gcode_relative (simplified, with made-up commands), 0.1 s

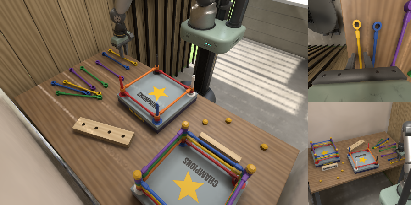R 464 -235 38, 0 0 -100, 100 5 0, 24. Base. Camera 1035 531 654, -49 -46 -74, -67 74 -2

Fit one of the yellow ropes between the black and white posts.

G91 G1 X0.8 Y0.5 Z-6.3
